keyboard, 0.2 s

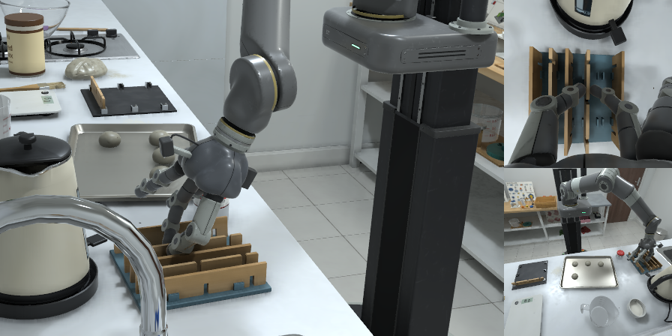R -93 594 1148, -45 89 -10, -35 -7 93, 6, tips 0 -16 176, 30 125 157, 0 13 178, -30 125 157. Camera 643, 2 38 93, 100 -4 0

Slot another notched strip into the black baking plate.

> x6 thumb 0 4 0 middle 0 -10 -4
